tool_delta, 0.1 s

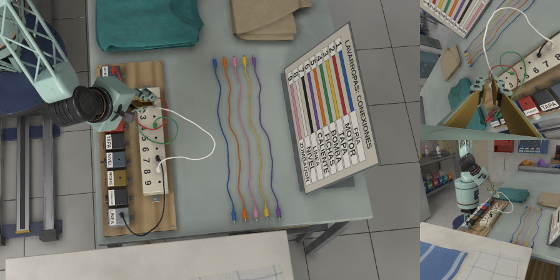R -120 1510 665, 45 79 41, -48 60 -64, 11. Base. Camera 1686, 4 94 34, 100 -4 0

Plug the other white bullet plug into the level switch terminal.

R500520480492505483489 B500500500
